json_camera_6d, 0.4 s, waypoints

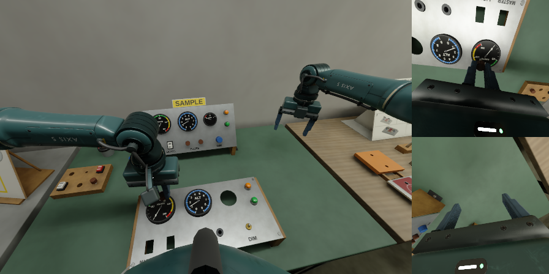R 333 -30 598, 0 77 63, 92 25 -30, 94. L -118 153 408, 1 77 64, -100 5 -4, 18. Base. Head 0 40. Camera 526, 0 -77 -64
{"right": {"position": [0.333, -0.030, 0.598], "rotation": [0.387, -0.584, 0.713, 0.922, 0.246, -0.300], "gripper": 0.094}, "left": {"position": [-0.118, 0.153, 0.408], "rotation": [0.063, 0.640, -0.766, -0.998, 0.048, -0.042], "gripper": 0.018}, "base": [0.000, 0.000, 0.000], "head": [-0.002, 0.698]}

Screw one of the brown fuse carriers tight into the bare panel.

{"right": {"position": [0.333, -0.030, 0.598], "rotation": [0.387, -0.584, 0.713, 0.922, 0.246, -0.299], "gripper": 0.094}, "left": {"position": [-0.005, 0.187, 0.370], "rotation": [0.455, 0.562, -0.691, -0.890, 0.302, -0.341], "gripper": 0.000}, "base": [0.000, 0.000, 0.000], "head": [-0.003, 0.697]}
